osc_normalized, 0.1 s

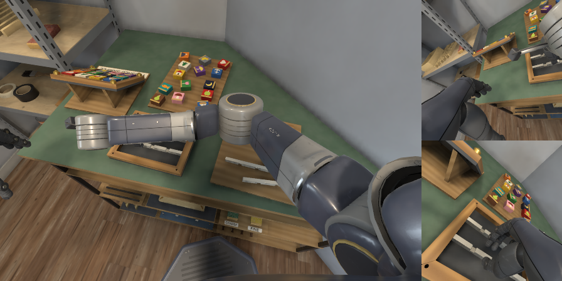R 496 116 47, 1 -1 -100, 88 -47 2, 19, tips 15 30 124, 23 63 126, 7 64 125, -10 40 66, -21 39 60. L 373 342 204, 0 0 -100, -100 0 0, 96, tips 15 12 123, 21 -106 124, 4 -106 125, -13 -107 122, -28 -104 102. Base. Head -13 57. Camera 102 -14 581, 53 -13 -84, -23 -97 0

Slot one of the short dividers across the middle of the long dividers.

[-0.001, 0.001, 0.058, 0.000, 0.000, 0.000, 0.61, 0.000, 0.000, 0.000, 0.000, 0.000, 0.000, 0.000, 0.000, 0.000, 0.000, 0.000, 0.000, 0.000, 0.000, 0.000, 0.000, 0.000, 0.000, 0.000, 0.000, 0.000, -1.00, 0.000, 0.000, 0.000, 0.000, 0.000, 0.000, 0.000, 0.000, 0.000, 0.000, 0.000, 0.000, 0.000, 0.000, 0.000, 0.000, 0.000, 0.000, 0.000, 0.000]
